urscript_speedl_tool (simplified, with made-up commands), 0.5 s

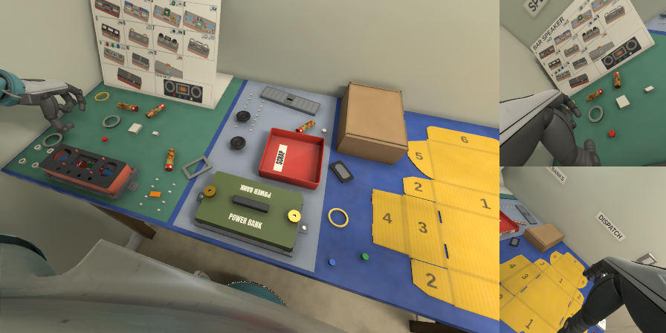R 499 154 1, 0 100 0, 31 0 95, 96, tips 15 -12 123, 21 106 124, 4 106 125. L -441 381 393, 3 100 0, 1 0 -100, 31, tips 16 -15 108, 16 -80 112, 7 -43 74. Base. Head 18 57. Camera 467, 0 84 54, 100 0 0

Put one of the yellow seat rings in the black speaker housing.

right: speedl(in_tool([0.000, 0.000, 0.000, 0.00, 0.00, 0.00]), a=5)
right: rq_move(0)
right: set_thumb([0.000, 0.000, 0.000])
right: set_index([0.000, 0.000, 0.000])
right: set_middle([0.000, 0.000, 0.000])
left: speedl(in_tool([-0.061, -0.221, 0.001, 0.03, 0.02, -0.56]), a=5)
left: rq_move(193)
left: set_thumb([0.000, -0.014, 0.000])
left: set_index([-0.001, 0.012, 0.004])
left: set_middle([0.000, 0.000, -0.008])
set_base([0.000, 0.000, 0.000])
set_head([0.00, 0.00])
